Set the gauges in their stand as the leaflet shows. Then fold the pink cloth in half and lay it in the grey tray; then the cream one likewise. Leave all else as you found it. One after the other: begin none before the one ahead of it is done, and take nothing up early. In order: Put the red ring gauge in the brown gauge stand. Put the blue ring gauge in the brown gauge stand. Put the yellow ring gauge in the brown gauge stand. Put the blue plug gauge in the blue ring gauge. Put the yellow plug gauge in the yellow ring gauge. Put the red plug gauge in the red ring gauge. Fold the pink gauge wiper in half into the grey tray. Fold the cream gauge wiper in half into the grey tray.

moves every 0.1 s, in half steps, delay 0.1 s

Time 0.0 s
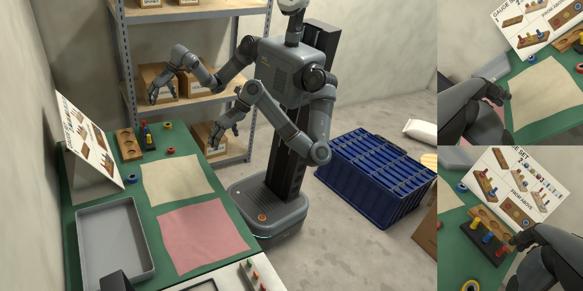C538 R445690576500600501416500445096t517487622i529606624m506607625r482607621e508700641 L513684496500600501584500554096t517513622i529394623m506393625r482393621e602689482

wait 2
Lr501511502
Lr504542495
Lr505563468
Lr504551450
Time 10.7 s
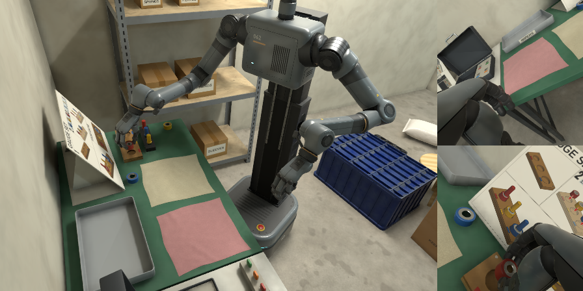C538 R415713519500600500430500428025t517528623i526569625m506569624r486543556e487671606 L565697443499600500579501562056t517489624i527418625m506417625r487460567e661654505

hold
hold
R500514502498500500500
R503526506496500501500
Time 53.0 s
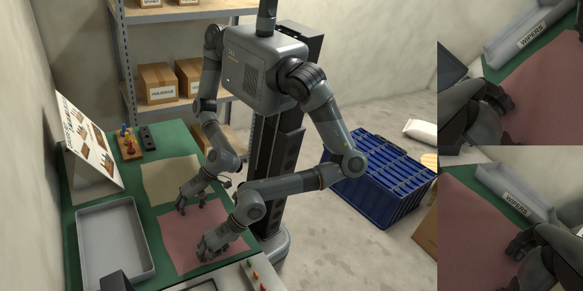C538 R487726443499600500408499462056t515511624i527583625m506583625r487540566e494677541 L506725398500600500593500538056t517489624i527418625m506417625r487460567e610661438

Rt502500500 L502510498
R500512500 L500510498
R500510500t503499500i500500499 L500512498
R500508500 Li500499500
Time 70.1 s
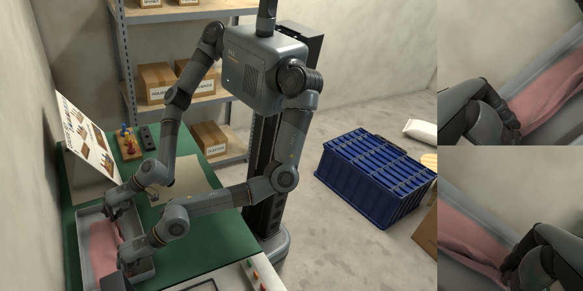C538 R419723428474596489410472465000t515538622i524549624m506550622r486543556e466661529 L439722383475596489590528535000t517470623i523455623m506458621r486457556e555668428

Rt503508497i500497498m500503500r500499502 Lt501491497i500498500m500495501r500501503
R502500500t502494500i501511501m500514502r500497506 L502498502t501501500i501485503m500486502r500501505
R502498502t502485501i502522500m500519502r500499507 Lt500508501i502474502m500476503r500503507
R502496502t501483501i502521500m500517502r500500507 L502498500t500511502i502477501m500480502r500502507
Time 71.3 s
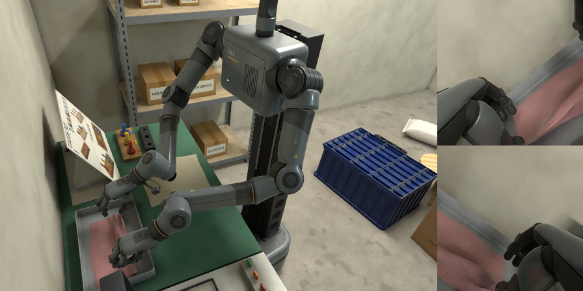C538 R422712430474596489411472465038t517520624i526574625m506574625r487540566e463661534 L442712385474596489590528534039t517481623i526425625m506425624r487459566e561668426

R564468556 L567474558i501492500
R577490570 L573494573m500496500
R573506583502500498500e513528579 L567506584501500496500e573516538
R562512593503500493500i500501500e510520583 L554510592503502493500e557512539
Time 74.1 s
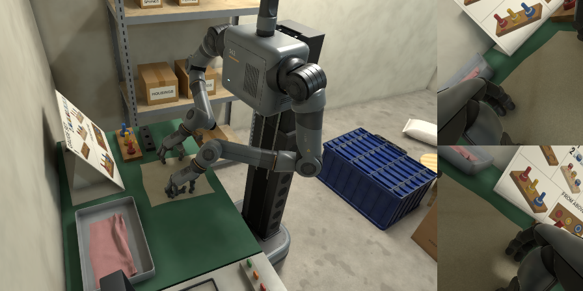C538 R462726511499600500403499475054t516512624i527583625m506583625r487540566e481659606 L474725464499600499597501525056t516490623i527418625m506417624r487459566e586679459

R498510502 L500510502
R498508502t501497500 L500508502i500498500
Lt501499501m500499501
Rt501497500 Li500497500
Rt501497500
hold
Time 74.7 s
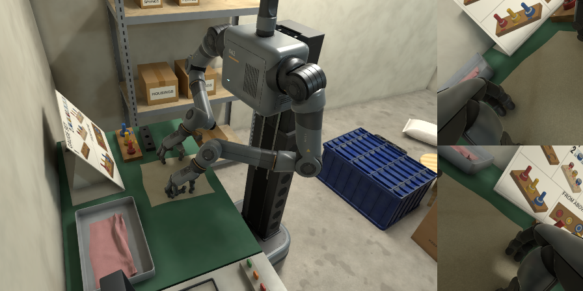C538 R462726511500600500403500475055t517512623i527583625m506583625r487540566e481659606 L474725464499600499597501525057t516490624i527416625m506418625r487459566e586679459

Rt501496500 Lt501499500i500501500
R498508502500500500500 L498510502
R494508501 L494510501
R490506500t500496500 L490508500502502500500m500498500
R488506498 L488508498
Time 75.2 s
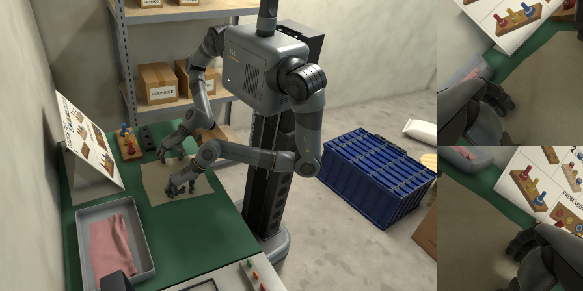C538 R461726511500600500403500475056t517509623i527583625m506582624r487540566e480659606 L473725464500600499597500525056t516492624i527418625m506419624r487459566e585679458

R488506498t500505500i500495500m500495500 L488508498t501495500i500505500m500504500
R488506498500500500500t500506500 L489508498t501500500i500505500
R488506498t500502500i500495500m500495500 L489508498i500505500m500504500
R490506500i500495500m500495500 L492508499i500505500m500504500
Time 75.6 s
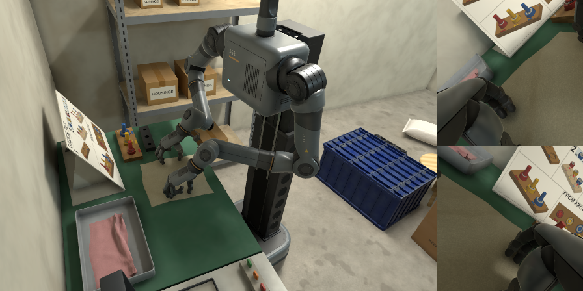C538 R459726511500600500403500475054t517507623i526578625m506577624r487540566e480659605 L471725463499600500597501524053t517494624i526425624m506424624r487459566e583679458

R490506500i500495500m500496500 L492508499t500499500i500504500m500504500
R490506500i500495500m500496501 L491508497t500499500i500504501m500504501
R490506500i499495500m500496501 L493508497i500504501m500504501
R490506500i499495500m500496500 L493508497i500504500m500504500
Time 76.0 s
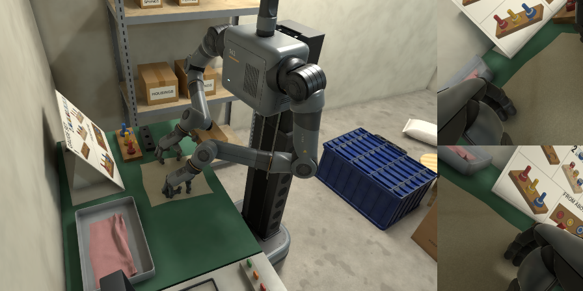C538 R458726510500600500403500475049t517506623i526572625m506571624r487540566e479659605 L469725463499600500597501524048t517495624i526431625m506430624r487459566e582679458

R490506500i499495500m500495500 L493508497i500505500m500505500
R490506500i499495500m500495500 L493508497i500505500m500505500
R490506500i499495500m500496500 L493508497
R492506499i499495500m500496500 L495508497i500504500m500504500
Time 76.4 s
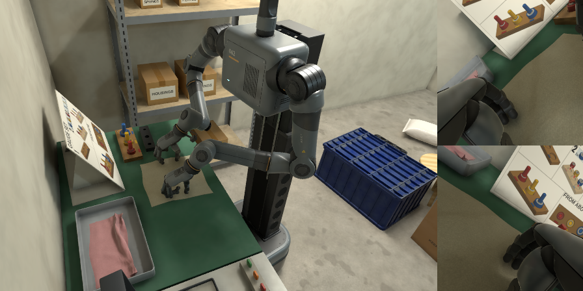C538 R456726510500600500403500475043t517506623i525566625m506565624r487540566e478659604 L468725463499600500597501524041t517495624i525438624m506436624r487459566e580680457

R492506499i499495500m500496500 L495508497i500504500m500504500
R490506500i499494500m500496501 L493508497i500504500m500504500
R490506502i499494500m500496501 L493508495i500504500m500504500
R490506502i499494499m500496500 L495508495i500503501m500504501
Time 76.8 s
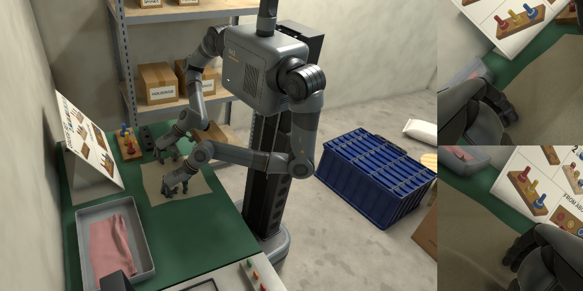C538 R455726510500600499403500475036t517507623i525560625m506559625r487540566e478659604 L466725462499600500597501524037t517495624i524443624m506441624r487459566e579680457

R492506501i499494499m500495500 L495508497i500503501m500504501
Ri499495500m500495500 Li500503500m500504500
Ri500496500m500496500 L501508496500498498500i500504500m500505500
Ri500495500m500495500 Li500504500
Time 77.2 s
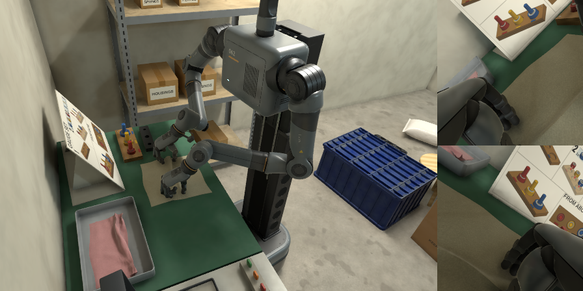C538 R454726509500600500403500475030t517507623i524554625m506554625r487540566e478659604 L465725462499600500597501524031t517494624i524448624m506446624r487459566e578680457

Ri499494499m500495500 Li500504500m500502500
Rm500499500 Lt500487500i500502499m500503499
Rt500516499i500496498m500496497 Lt501477498i499507497m500508496r500500498
Rt501527497i499493497m500491495r500500497 Lt502467495i499512495m500513494r500500497
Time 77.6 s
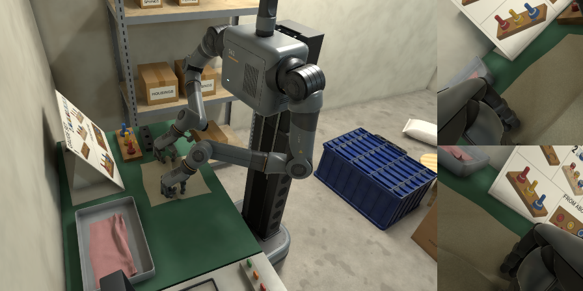C538 R454726509500600500403500475023t517510623i524548624m506552624r487540566e478659604 L465725462500600500597500525020t517489624i523456623m506450623r487459566e578680457

Rt502534494i499489496m500487494 Lt502466493i499510495m500513494r500500497
Rt502528494i499490496m500489496r500500497 Lt502474493m500510496r500500497
Rt502519494i499490495m500491497r500500497 Lt502478494m500505499r500500497
Rt502520495i499491496m500494498 Lt502480494i500506497r500500497
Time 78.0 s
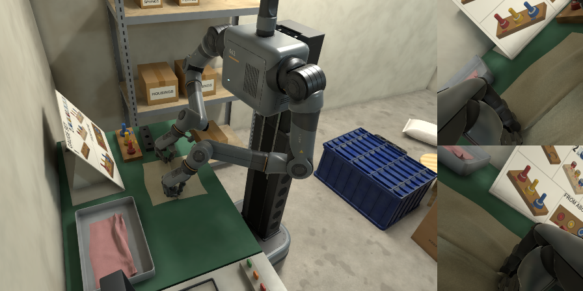C538 R454726510500600500403500475000t517528622i523544623m506542621r487541562e478659604 L466725462500600500597500525000t517472622i523458622m506461620r487459562e578680457

R498500500t502518495i499492496r500500497 L500504500t502482495i500506497m500502499r500500497
R498498500i499492496m500496498r500500497 L500502500t502483495i500505497
R498498500 L500500498i500505498m500502499r500499497
R498496500i499492497m500496498r500501498 L500498498t502484496m500502499
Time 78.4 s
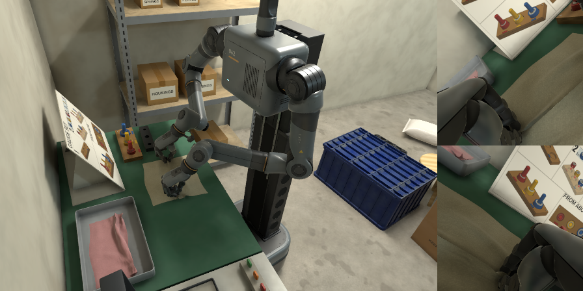C538 R454726510500600500403500475000t517529622i523545623m506542622r487541559e478659604 L465725462500600500597500525000t517471622i523457622m506460621r487459559e578680457

R500494500t501516496r500501498 L502496500t502485496
R500494500 L502494500r500499499
R500490500i499494497m500496498r500501499 L500490500
R500484500 L500484500m500503498
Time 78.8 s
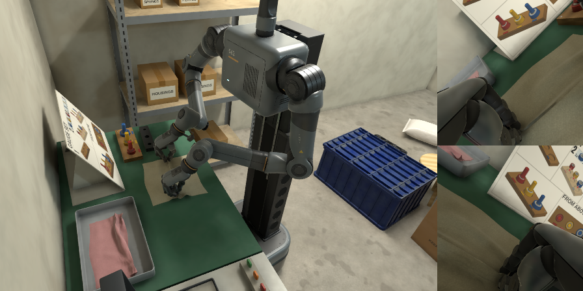C538 R454724510500600500403500475000t517529623i523544623m506542622r487542557e478658604 L466723462500600500597500525000t517469622i523456622m506459621r486458557e578680457

R500476500e490492504 L500476498t501487496
R500472502m500496497 L499472496
R498470502r500501500 L499470496i500505497
R499472504 L502472498
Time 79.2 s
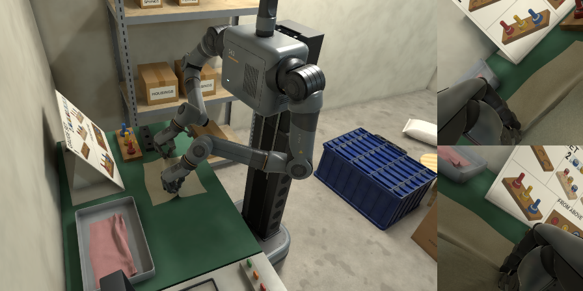C538 R454718510500600500403500475000t517530623i523546623m506543622r486543557e476657606 L466718461500600500597500525000t517469622i523457622m506459621r486458557e578680457

R500484502 L502484498
hold
L500500500m500503498
hold
hold
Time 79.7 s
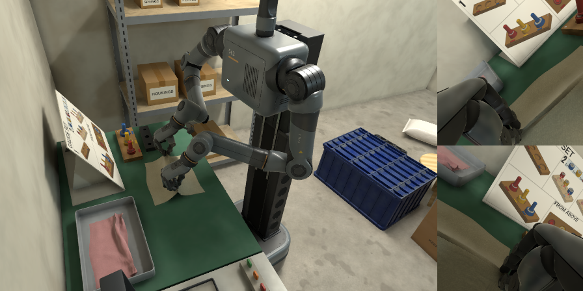C538 R454716510500600500403500475000t517530623i523546623m506543622r486543557e476656606 L466716461500600500597500525000t517468622i523455623m506458622r486458557e578680457

R498472490 L498472490
R496442478 L494442479
R494430465e477510469 L490430467
R490430453e470518452 L490432455
